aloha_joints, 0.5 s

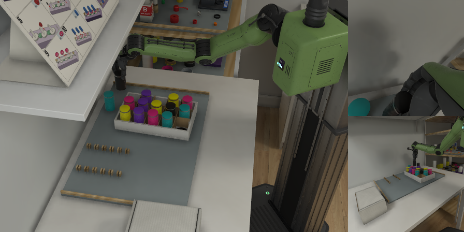R joints 31 38 72 -87 65, 554 -551 163, 8 -1 -100, 19 -98 2, 37, tips 15 19 125, 24 71 126, 6 71 125, -10 42 57. Torso joints 748. Base. Camera 940 984 1293, -29 -69 -66, -92 38 0
[0.542, 0.663, 1.260, -1.513, 1.137, 0.39, 0.015, 0.019, 0.125, 0.024, 0.071, 0.126, 0.006, 0.071, 0.125, -0.010, 0.042, 0.057, 0.748, 0.000, 0.000, 0.000]

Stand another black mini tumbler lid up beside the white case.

[0.376, 0.642, 1.603, -1.728, 1.238, 0.23, 0.016, 0.032, 0.122, 0.023, 0.064, 0.124, 0.006, 0.064, 0.123, -0.010, 0.042, 0.056, 0.748, 0.000, 0.000, 0.000]
